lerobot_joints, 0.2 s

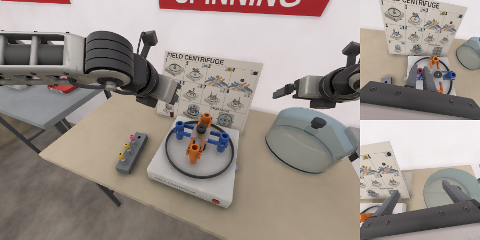R joints 34 74 -23 124 -130 78 51, 483 -371 237, 70 -14 -70, -21 -98 0, 110. L joints 102 36 -94 122 -120 63 64, 461 15 261, 60 -38 -71, -54 -84 0, 15. Torso joints 393. Base. Head -1 44. Camera 123 -2 491, 72 -2 -69, -2 -100 0
{"right_j1.pos": 33.7, "right_j2.pos": 73.6, "right_j3.pos": -23.0, "right_j4.pos": 123.5, "right_j5.pos": -130.3, "right_j6.pos": 78.1, "right_j7.pos": 50.9, "right_grip.pos": 100, "left_j1.pos": 101.9, "left_j2.pos": 35.8, "left_j3.pos": -93.8, "left_j4.pos": 122.4, "left_j5.pos": -119.7, "left_j6.pos": 63.4, "left_j7.pos": 64.0, "left_grip.pos": 13, "t1.pos": 393.1, "forward.pos": 0.0, "left.pos": 0.0, "turn_left.pos": 0.0, "pan.pos": -1.4, "tilt.pos": 43.5}

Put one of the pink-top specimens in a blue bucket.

{"right_j1.pos": 33.6, "right_j2.pos": 73.7, "right_j3.pos": -23.0, "right_j4.pos": 123.5, "right_j5.pos": -130.2, "right_j6.pos": 77.9, "right_j7.pos": 50.9, "right_grip.pos": 100, "left_j1.pos": 101.6, "left_j2.pos": 27.2, "left_j3.pos": -93.2, "left_j4.pos": 120.3, "left_j5.pos": -121.0, "left_j6.pos": 64.5, "left_j7.pos": 67.7, "left_grip.pos": 11, "t1.pos": 393.4, "forward.pos": -0.1, "left.pos": 0.0, "turn_left.pos": 0.0, "pan.pos": -1.3, "tilt.pos": 43.4}
